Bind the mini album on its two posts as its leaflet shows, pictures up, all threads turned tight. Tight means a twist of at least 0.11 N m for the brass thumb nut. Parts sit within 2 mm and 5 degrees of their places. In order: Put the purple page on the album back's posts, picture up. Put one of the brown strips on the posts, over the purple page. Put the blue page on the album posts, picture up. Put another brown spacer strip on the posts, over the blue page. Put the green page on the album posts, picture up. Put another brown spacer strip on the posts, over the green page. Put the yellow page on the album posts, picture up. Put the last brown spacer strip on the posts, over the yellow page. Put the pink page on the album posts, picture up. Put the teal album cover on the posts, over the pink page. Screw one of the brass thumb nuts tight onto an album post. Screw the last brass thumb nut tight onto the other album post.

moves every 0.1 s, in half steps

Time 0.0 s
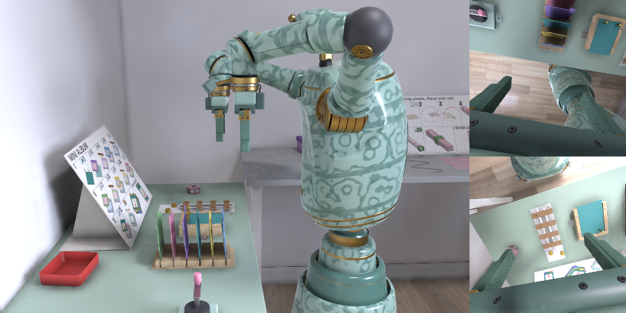C514 R488572597501600501498501400110e498516669 L505558512499600501501499600110e562494467

hold
R502496500 L502496500e504492504
R502486500e506480500 L502486500e510472512
R502474500e512464498 L504474500e514452520
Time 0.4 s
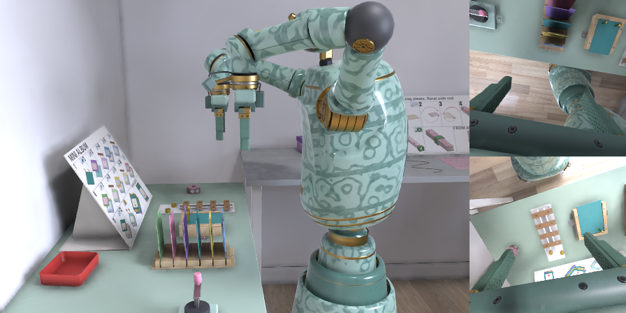C514 R488570597501600501498501400110e498515669 L505556512499600501501499600110e563492468

R504464500500500502500e516454498 L504464500e514438522
R504456500e518448498 L504456500500500502500e514434520
R502448500e520442496 L502448500e514432520
R500446500e518442496 L502446500e512434520
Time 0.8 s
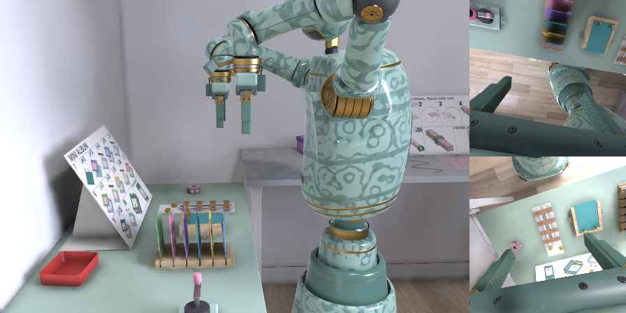C514 R488560597500600501498501400110e502504668 L506546512499600501501499600110e566478473

R500452500e516448496 L500452500e508442516
R500458500e514454498 L500458500e504448512
R502458500e512454498 L500458500e504450510
R502458500e512456498 L500458500e502452508
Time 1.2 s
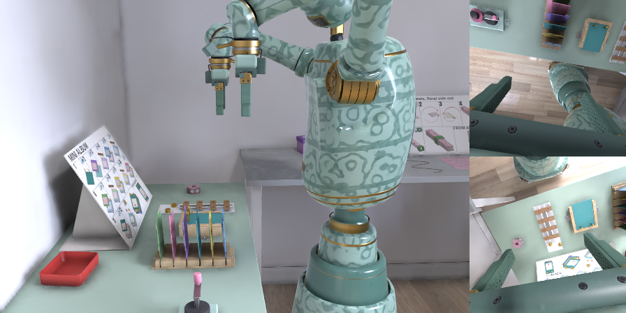C514 R488550597500600501498501400110e505493667 L506536512499600501501499600110e568466476

R500458500e512456498 L502458500e502452508
R500460500e512456496 L502460500e502452506
R500458500e512454496 L500458500e502450508
R500456502e512454498 L500456500e502452508
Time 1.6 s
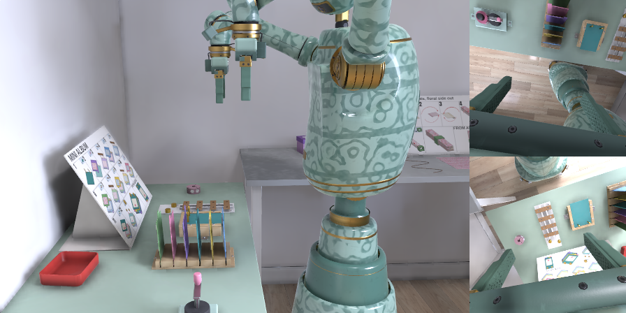C514 R488542597500600501498501400110e508483667 L506528512499600501501499600110e568456477

R500460502e510456498 L500460500e502454506
R502462500e508458496 L500460500e500454506
R502458500e508456496 L500458500e500452506
R500454500e510452496 L500454500e502452506
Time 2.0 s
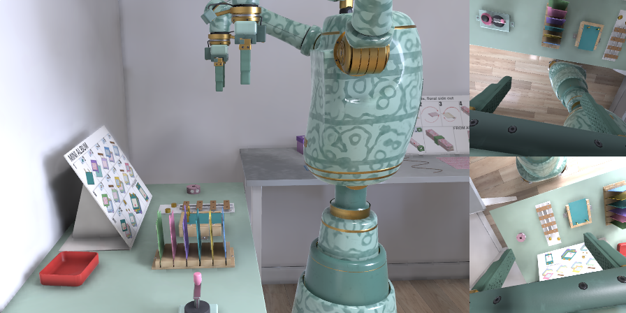C514 R488533597500600501498501400110e510474666 L505519512499600501502499600110e568446479

R500456500e508454496 L502458500e500454506
R500458500e508454496 L502458500e500454506
R500458500e508454496 L500458500e500452506
R500462500e506456496 L500462500500500498500e496454506
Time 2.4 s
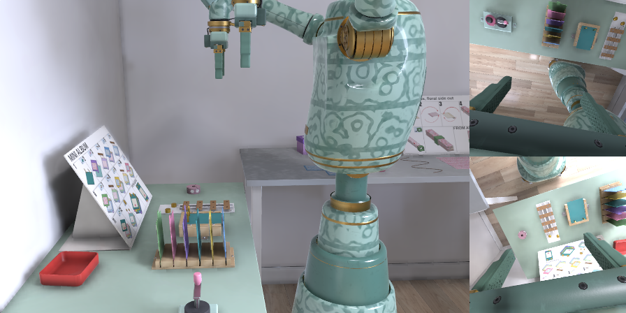C514 R488524597500600501498501400110e512464665 L505510511499600501502499600110e569436480

R500472500e504462496 L500470500e494458504
R500484500500500498500e502476498 L500482502e496472502
hold
L500498500
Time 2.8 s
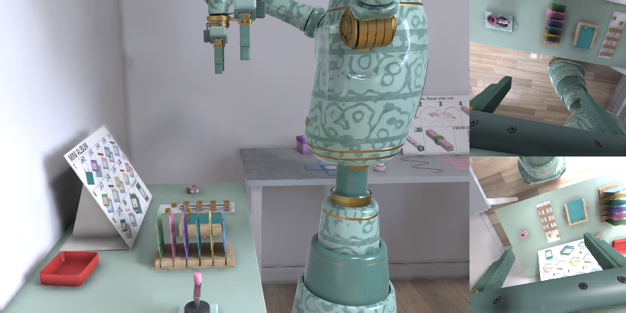C514 R488521597501600501498501400110e512459665 L505507512500600501501499600110e567430480

hold
hold
hold
hold
R502500498498500500500
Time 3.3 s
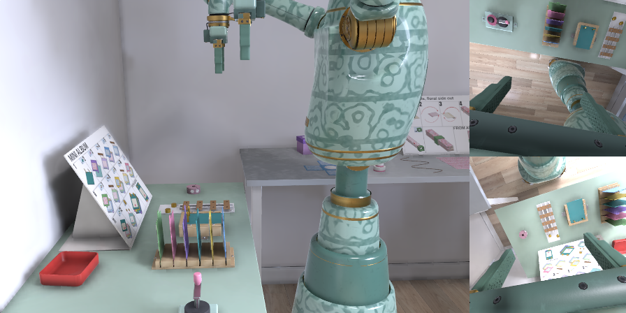C514 R488521597501600501498501400110e512459665 L505507512500600501501499600110e568430480

R504504492494500498500
R506508484490500496500e498508504
R511510476486500494500e496512504
R515514468480500492500e494518506
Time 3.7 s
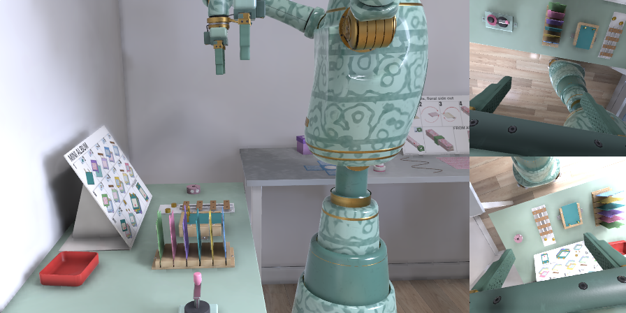C514 R489523594504600494498494400110e511461665 L505507512500600501501499600110e568430480

R519516460474502487500e494520508
R523516452470504485500e492528508
R527514443466506483500e490536510
R529510437460508479500e490540512
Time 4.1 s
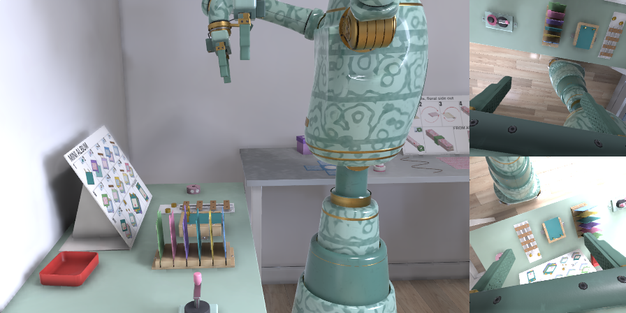C514 R494526584513595474494474404110e510467667 L505507512499600501501499600110e568430480

R529502433457512475500e492542514
R528496429453518473500e492548514
R524486424451524469500e494550516
R516476426447530465500e496554520
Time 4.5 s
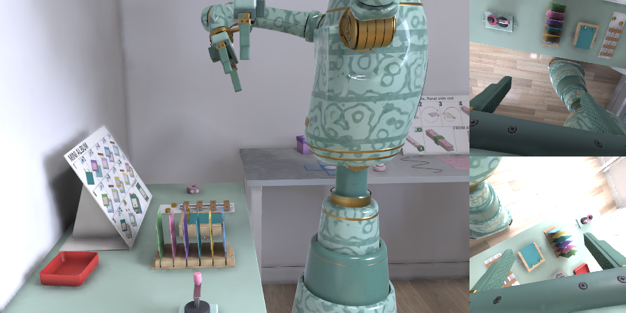C514 R499527571524581446478451416110e508476669 L505507512500600501501499600110e568430480

R505468430445536461500e498562522
R491460438447542459500e500566520
R473458447447546455500e502570518
R455458461447552451500e506568520
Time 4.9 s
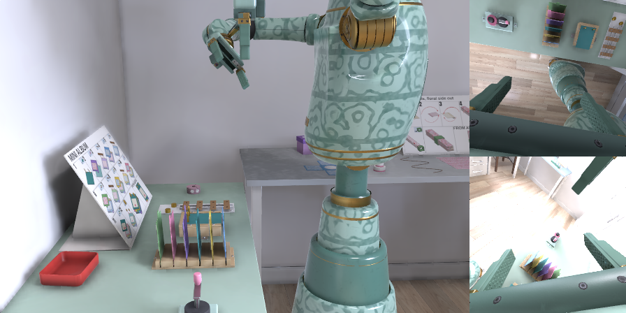C514 R498519555521542412438436455110e508488673 L505507512499600501501499600110e568430480

R436466479451560445500e510570522
R418480496455564441500e514572520
R406500518459568439500
R397524538465572437500
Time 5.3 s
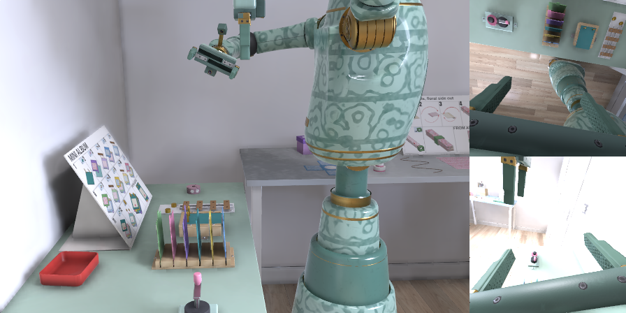C514 R481515553487509401407463508110e510503677 L505507512499600501501499600110e568430480

R397552558471574433500
R402580576477576434500e530570519
R418608592485576434500e534570519
R440632605493576432500e536566519
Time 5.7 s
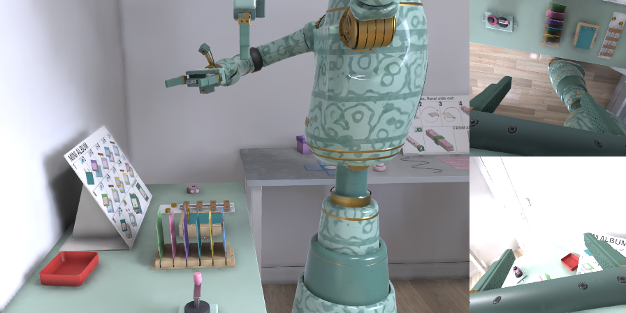C514 R461530568442512420421512559110e516517681 L505507512499600501501499600110e568430480

R464648615499574434500e538562517
R487652622505570436500e540556517
R507644626511566436500e538548515
R521624626517560438500e536540515
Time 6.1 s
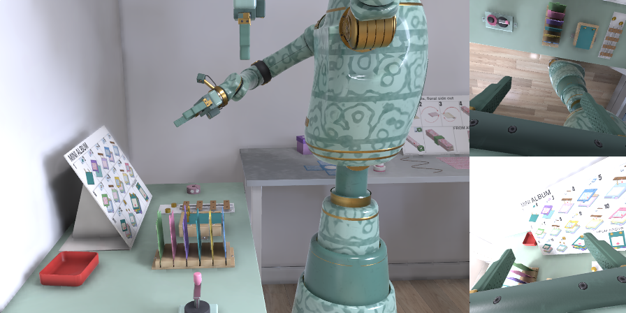C514 R457561593423547457472536589110e524528685 L505507512499600501501499600110e568430480

R534596617519552440500e530530513
R540572605519540444500e524522511
R546554589517530446500e520516510
R550540577515522448500e518514508
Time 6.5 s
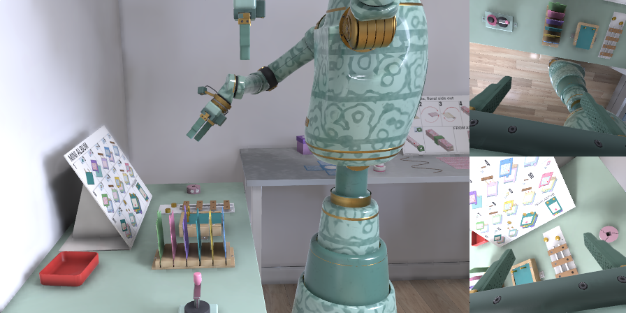C514 R465578615440579486513527595110e530534688 L505507512500600501501499600110e568430480

R555530569513516452500e516512508
R559522559513508456500e516510510
R557514549511504458500e514510508
R553508543507500462500e514508506
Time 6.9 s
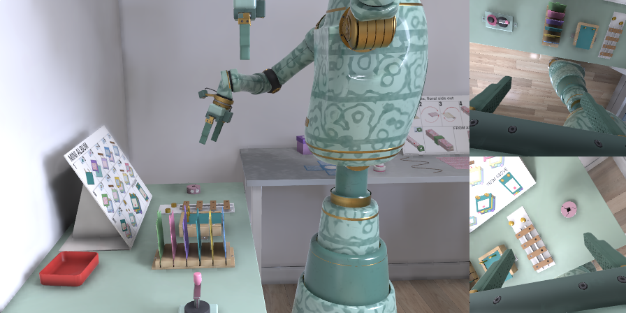C514 R477582628468595497527512596110e533536690 L505507512500600501501499600110e568430480

R549504537505498466500e514508506
R543500533505496470500e512504506
R537498527505494474500e510504504
R532496523502494480500e508504504
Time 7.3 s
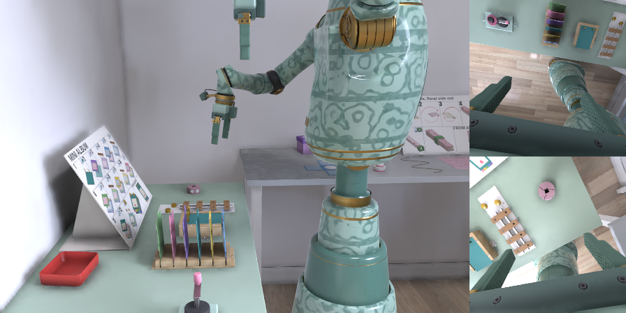C514 R487583635489599500526503597110e536537692 L505507512499600501501499600110e568430480

R526496517500494484500e506504504
R520496512500494488500e504502504
R514496510500496490500e504502502
R508498506500498494500
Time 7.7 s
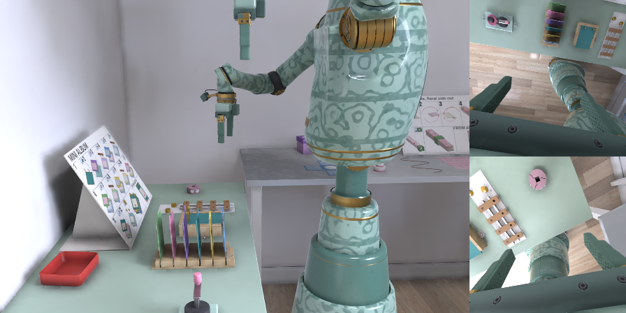C514 R491582638499600500522500598110e538538693 L505507512500600501501499600110e568430480

R504498502
hold
hold
hold
B501503502
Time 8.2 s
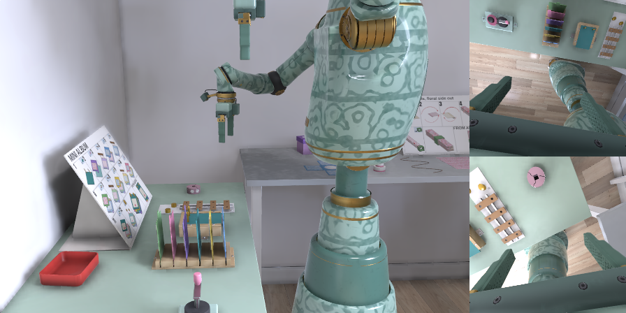C514 R491582638500600500521500598110e538538693 L505507512499600501501499600110e568430480

B505511505
B509521510
R498500494 B513531514
B517540519
